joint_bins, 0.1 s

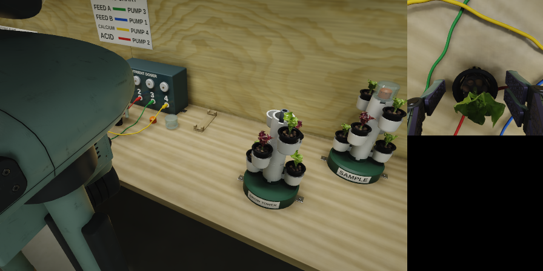R joints -69 95 87 72 -94 -94 -24, 748 333 49, 0 0 -100, -35 94 0, 80. Torso joints 598. Base. Camera -35 -355 606, 77 28 -57, 33 -94 -1

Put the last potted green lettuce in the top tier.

128 128 128 128 128 128 128 111 128 128 128 128
